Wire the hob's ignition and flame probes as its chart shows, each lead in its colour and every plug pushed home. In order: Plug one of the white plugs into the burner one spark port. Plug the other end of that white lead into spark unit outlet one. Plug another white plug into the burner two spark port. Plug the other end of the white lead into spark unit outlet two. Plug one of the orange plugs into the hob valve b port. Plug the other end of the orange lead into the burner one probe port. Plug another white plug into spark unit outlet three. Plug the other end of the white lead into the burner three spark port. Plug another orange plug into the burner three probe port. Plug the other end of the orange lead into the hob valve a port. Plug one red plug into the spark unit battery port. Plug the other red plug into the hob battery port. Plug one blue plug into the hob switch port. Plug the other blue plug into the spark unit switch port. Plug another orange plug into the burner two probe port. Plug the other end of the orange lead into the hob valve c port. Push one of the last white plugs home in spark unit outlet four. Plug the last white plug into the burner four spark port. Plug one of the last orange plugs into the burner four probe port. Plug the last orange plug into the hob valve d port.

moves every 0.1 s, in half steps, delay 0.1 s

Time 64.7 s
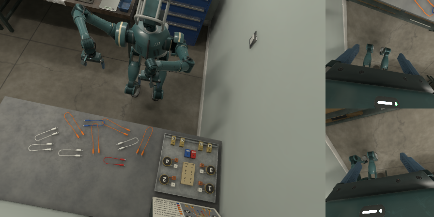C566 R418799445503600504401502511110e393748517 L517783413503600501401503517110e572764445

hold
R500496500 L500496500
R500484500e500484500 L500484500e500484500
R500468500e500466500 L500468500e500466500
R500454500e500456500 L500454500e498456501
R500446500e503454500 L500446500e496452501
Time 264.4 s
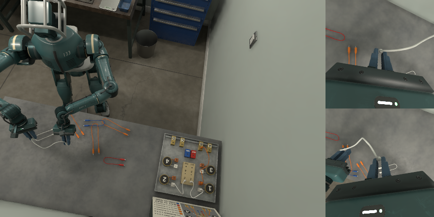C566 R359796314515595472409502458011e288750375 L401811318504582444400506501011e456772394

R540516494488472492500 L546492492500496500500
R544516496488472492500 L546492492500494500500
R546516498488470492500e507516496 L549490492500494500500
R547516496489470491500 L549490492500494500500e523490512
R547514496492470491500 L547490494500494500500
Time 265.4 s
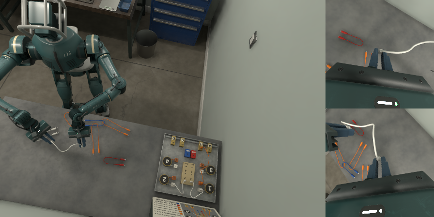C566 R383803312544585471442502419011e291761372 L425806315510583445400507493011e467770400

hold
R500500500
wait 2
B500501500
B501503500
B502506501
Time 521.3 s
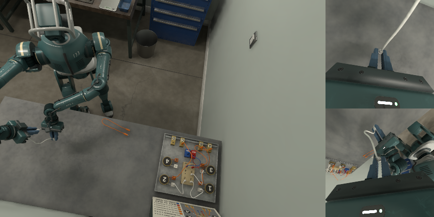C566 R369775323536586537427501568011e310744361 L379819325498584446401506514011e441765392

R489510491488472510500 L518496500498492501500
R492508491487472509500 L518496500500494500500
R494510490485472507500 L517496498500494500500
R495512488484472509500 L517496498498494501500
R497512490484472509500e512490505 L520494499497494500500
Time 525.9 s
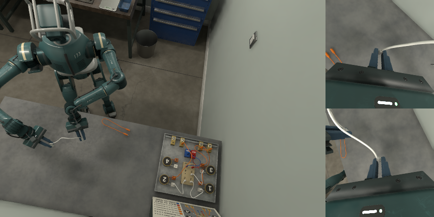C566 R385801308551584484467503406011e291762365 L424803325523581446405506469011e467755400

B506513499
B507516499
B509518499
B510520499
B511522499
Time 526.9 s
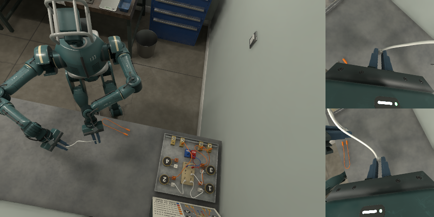C566 R408801305551584484466503406011e314762363 L447803322522581446405506470011e490755396

B516532498
B517534498
B517535498
B517537498
B518538498
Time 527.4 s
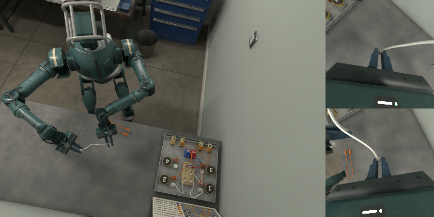C566 R428801302551584483465503406011e333762360 L467803318522581446405506471011e510755392

B518538498
B518538497
B519539497
B519539498
B519539498
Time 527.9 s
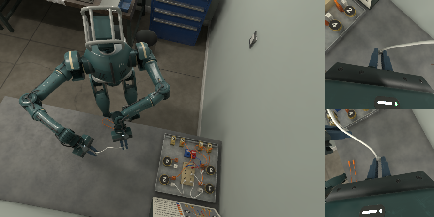C566 R450801298551584483464503407011e356762358 L489803315522581445404506471011e532755388

B519539498
B519539497
B518539497
B518539498
B518538498
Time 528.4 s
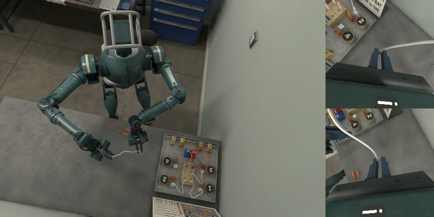C566 R472801294551584483464503407011e379762355 L511803310521581445404506472011e556755383

B518537497
B517536497
B517535498
B516534498
B516532498
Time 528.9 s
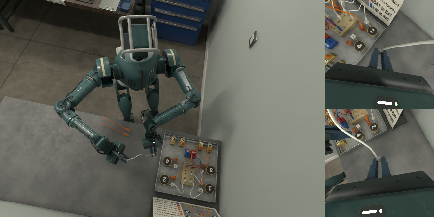C566 R493801291551584482463503407011e400762352 L532803306520581445404506473011e578755379

B515531498
B514529498
B513527499
B512526499
B511524498
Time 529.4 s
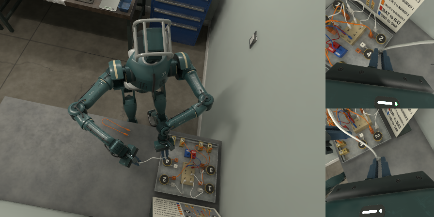C566 R510801287550584482462503407011e418762349 L549803303520581445404506474011e595755375

B510522498
B510519499
B509517499
B507515499
B506513499
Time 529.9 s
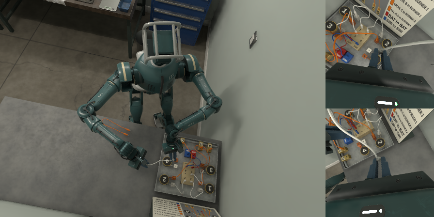C566 R521801285550584481462503408011e430762347 L560803300520581445404506474011e608755372

B505511499
B504508500
B503506500
hold
hold
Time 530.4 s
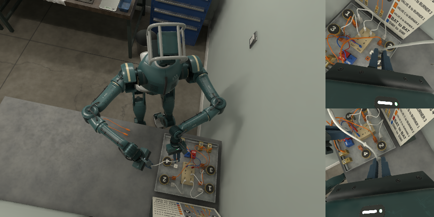C566 R526801284550584481461503408011e436762347 L565803299520581445403506475011e614755371

hold
hold
hold
R502506499 L502508499
R503512497 L503516500
R506518498 L506526500
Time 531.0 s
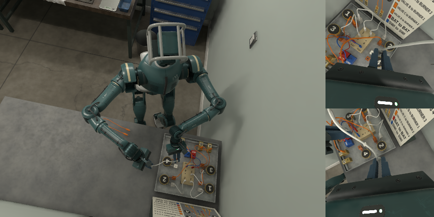C566 R526801284550584481461503408011e436762346 L565804299520581445403506475011e614756371

R506522498 L507534499
R507528496 L510544499
R510534494 L511548498
R510536494 L510552499499498498500
R510534494 L510552499e503520500
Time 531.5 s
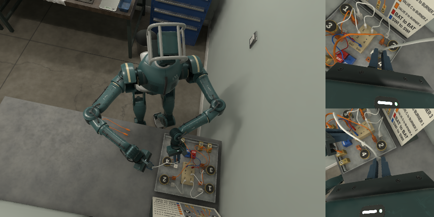C566 R528808283550584481462503408011e438765345 L568814299520581445403506475011e615761371

R510534494 L508552501
R512536495 L510550499
R510536497 L510552497
R509534495e507508496 L510550497
R509530495 L509544498
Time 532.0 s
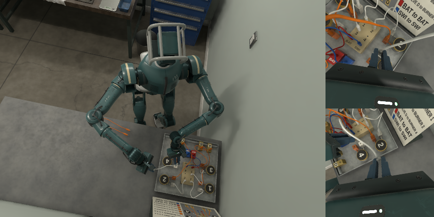C566 R531818282550584481462503408011e440769344 L570829299521580444404507474011e616769370

R509524498 L507536499
R506520498 L504528499
R503512497 L502520499
R502506499
L500502500
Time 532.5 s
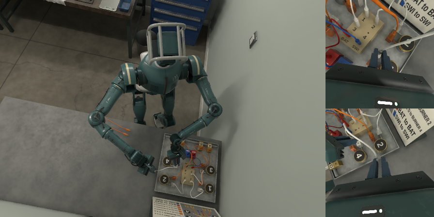C566 R533824281550584481461503408011e442771343 L572838298521580444404507474011e615774370

hold
hold
L501504502
L501506502
L498506501
hold
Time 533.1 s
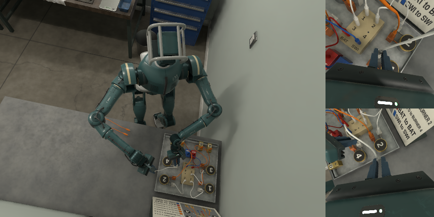C566 R533824281550584481461503408011e442771343 L572839298521580444404507474011e616775370

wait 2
L500502500
L500508500
L500512500
L500514500
L500514500
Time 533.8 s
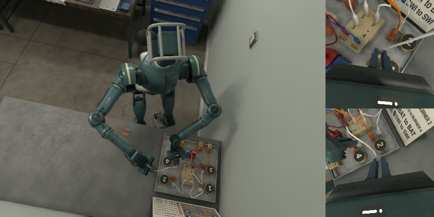C566 R533824281550584481461503408011e442771343 L572841298521580444404507474011e615776370

L500514500
L500512500
L500514500
L500516500
L501518502
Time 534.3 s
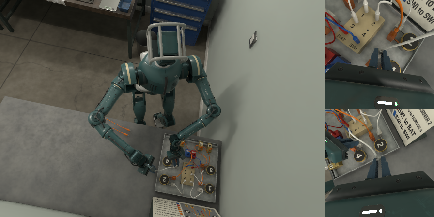C566 R533824281550584481461502408011e442771343 L572842298521580444404507474011e615777370

L500518500
L500516500
L500516500
L500518500
L500520500
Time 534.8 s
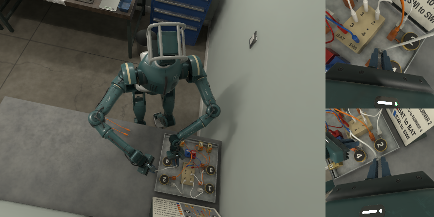C566 R533824281550584481461502408011e442771343 L572843298521580443404507473011e615778370

L500522500
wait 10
L500514500
L500506500
L500504500
hold
hold
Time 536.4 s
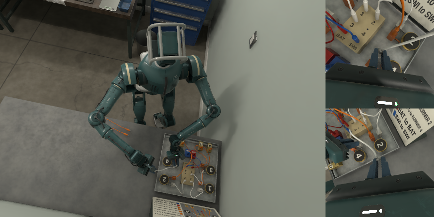C566 R533824281550584481461503408011e442771343 L572843298521580444404507474011e615778370

L500500500
L500498500
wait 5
L501498502500500500514
L501500502
hold
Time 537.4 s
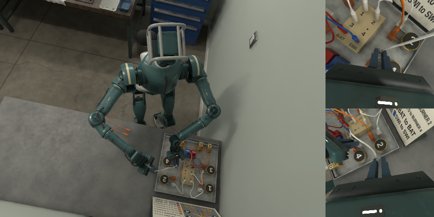C566 R533824281550584481461503408011e442771343 L572843298521580444404507474014e615778370

hold
hold
hold
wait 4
L498494504
L495486510
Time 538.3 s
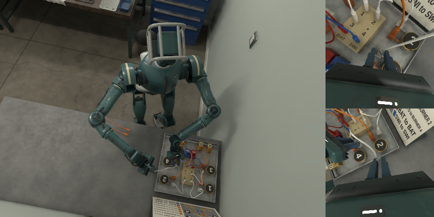C566 R533824281550584481461503408011e442771343 L572843299521580444404507474025e615778371

L493478514
R503500500 L491472521
L491464526
R506500500 L491460532e515470505
R506502500499498498500 L490460535503502500500
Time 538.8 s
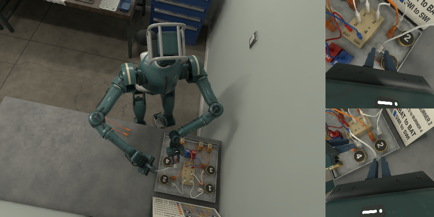C566 R533824281550584481461503408011e443771343 L570835304521580444404506474025e617774371

R508502501499496498500 L489460533504502502504
R510502502500496500500 L490462535507502502500
R514502504500494500500 L492460533510504502500
R517504504 L492460536511504504500
R518506503499496498500 L494460536511504504500
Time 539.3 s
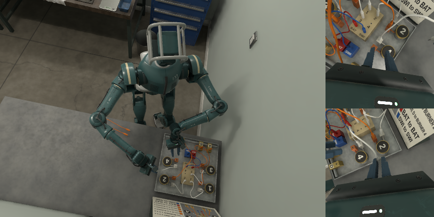C566 R537825281552584483465502406011e445772342 L567823315517585449403506477029e622766373

R518508503 L499462538510504502500e513470510
R521508503500498500500 L500460537510504502500
R527508503 L503460537510504502503
R535510504 L504460539510506502500
R541514504 L506462537508506501495
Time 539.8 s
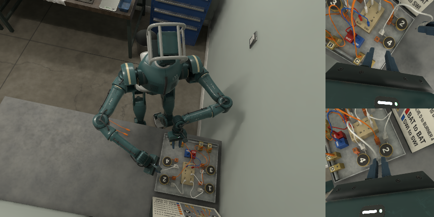C566 R543827282552584484467502406011e448773340 L567813324513589456402506482032e626760376

R544516505 L506464537508504501500
R546516505e538500489 L506464534510504502500
R549516505 L506468532507504502500
R552514502 L504476523506504500500
R552514502 L503484516
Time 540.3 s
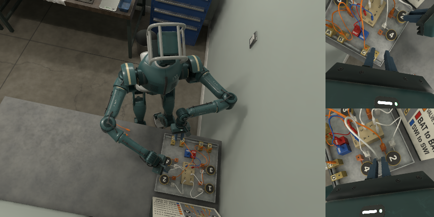C566 R556832284552584484467502406011e458774337 L569803333510592462401505487027e631755380

R551512501 L501492507503500500500
R552510500
R555508500
R554506498
R554508498e555500500
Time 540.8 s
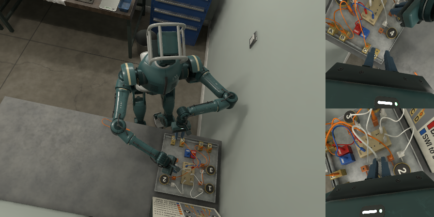C566 R571835284552584484467502406011e472777336 L569801335510592463401506487027e631754381

R553510497
R551512495
R549518495
R539526496
R526528496
